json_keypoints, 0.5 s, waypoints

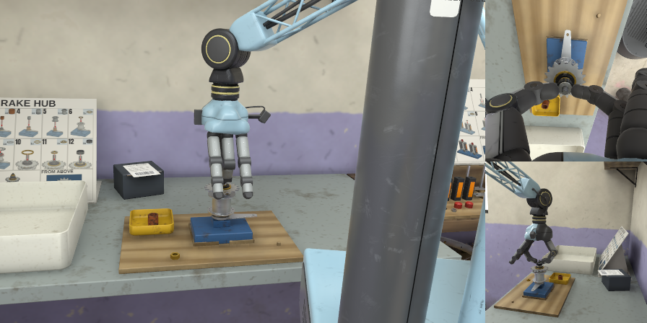R 611 385 151, 0 0 -100, -95 -30 0, 17, tips 0 -23 158, 30 114 166, 0 18 160, -30 118 163. Camera -309 280 453, 96 6 -27, 8 -100 4
{"arm": {"points": [611.2, 385.0, 271.4, 628.6, 390.6, 151.3, 593.0, 379.3, 151.5], "thumb": [0.0, -22.9, 158.0], "index": [30.3, 114.4, 165.7], "middle": [0.0, 17.8, 160.3], "ring": [-30.3, 118.0, 162.7]}}

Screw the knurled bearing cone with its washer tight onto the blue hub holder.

{"arm": {"points": [611.0, 386.4, 271.3, 619.5, 380.0, 151.2, 601.7, 393.6, 151.3], "thumb": [0.0, -15.0, 154.0], "index": [30.3, 104.3, 172.2], "middle": [0.0, 6.2, 154.3], "ring": [-30.3, 104.0, 172.2]}}
